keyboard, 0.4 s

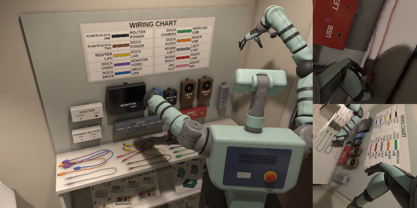R 500 316 1204, 33 85 42, -92 19 34, 81, tips 13 -10 103, 18 89 104, 3 90 105. L 95 911 1208, -35 93 -9, 26 0 -97, 12, tips 14 -22 90, 14 -56 92, 5 -37 63. Base. Camera 921, 0 48 88, 100 -1 0

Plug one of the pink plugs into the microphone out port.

L> a1 f9
